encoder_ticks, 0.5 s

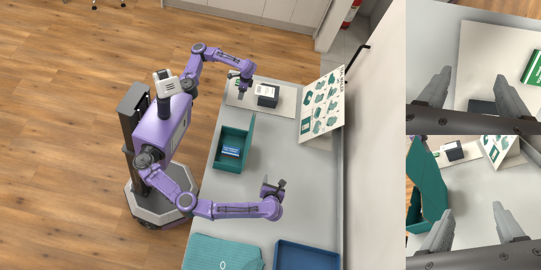R joints 103 29 96 47 0 -105 145, 631 -108 261, -6 86 -51, 100 7 0, 60. L joints 106 105 95 127 -28 -138 83, 327 437 100, 0 -1 -100, -14 99 -1, 67. Torso joints 664. Base. Camera 485 -834 1630, -14 51 -85, 93 37 7
3216,2377,3142,2581,2045,857,3694,60,3250,3245,3125,3488,1727,479,2994,67,664,0,0,2048

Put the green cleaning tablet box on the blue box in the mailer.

3216,2377,3142,2580,2045,856,3694,60,3302,3332,3071,3300,1654,422,2738,67,664,0,0,2048
